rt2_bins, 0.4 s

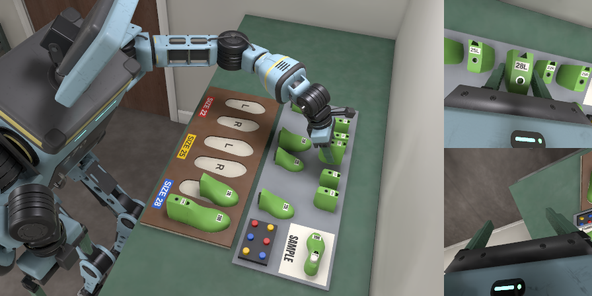R 401 -372 298, 0 0 -100, 0 100 0, 110. L 726 372 78, 40 8 -91, 17 -99 -1, 53. Base. Camera 851 -580 1099, -31 59 -74, 88 47 0

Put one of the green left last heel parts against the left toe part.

0 128 128 128 128 128 128 0 76 85 140 128 128 128 159 128 128 128
